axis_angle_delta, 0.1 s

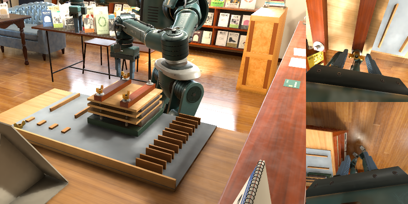R 389 -284 264, 0 0 -100, -51 -86 0, 42. L 303 182 163, 0 1 -100, 62 -79 0, 54. Base. Camera 705 1350 603, -37 -83 -42, -91 40 2

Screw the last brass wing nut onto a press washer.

right position: 0.0 0.0 0.0; rotation: 0.87 0.26 0.42 0.1
left position: 0.0 0.0 0.6
base: 0.0 0.0 0.0
